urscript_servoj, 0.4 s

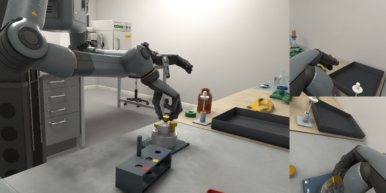R joints 0 46 -46 120 -2 -62 60, 449 -160 95, 0 1 -100, 100 4 0, 16, tips 17 31 123, 25 63 124, 6 64 124, -14 43 57. L joints -11 34 -24 117 -1 -21 75, 541 152 216, 43 -64 -64, -90 -29 -33, 96, tips 17 13 122, 29 -106 123, 6 -107 125, -18 -107 121. Torso joints 773. Base. Camera 341 -972 337, 4 98 -21, 100 -3 4
servoj([-0.0076, 0.7941, -0.8110, 2.0941, -0.0384, -1.0863, 1.0512]) # right
rq_move(213) # right
set_thumb([0.017, 0.031, 0.123]) # right
set_index([0.025, 0.063, 0.124]) # right
set_middle([0.006, 0.064, 0.124]) # right
set_ring([-0.014, 0.043, 0.057]) # right
servoj([-0.2007, 0.5897, -0.4274, 2.0439, -0.0251, -0.3714, 1.3157]) # left
rq_move(0) # left
set_thumb([0.017, 0.013, 0.122]) # left
set_index([0.029, -0.106, 0.123]) # left
set_middle([0.006, -0.107, 0.125]) # left
set_ring([-0.018, -0.107, 0.121]) # left
set_torso([0.773])
set_base([0.000, 0.000, 0.0000])

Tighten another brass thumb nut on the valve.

servoj([0.0164, 0.3365, -0.7602, 1.8708, -0.3955, -1.6899, 1.6119]) # right
rq_move(252) # right
set_thumb([0.018, 0.044, 0.119]) # right
set_index([0.025, 0.056, 0.122]) # right
set_middle([0.006, 0.059, 0.122]) # right
set_ring([-0.013, 0.043, 0.056]) # right
servoj([-0.1989, 0.5885, -0.4280, 2.0445, -0.0260, -0.3745, 1.3160]) # left
set_base([0.000, 0.000, -0.0002])
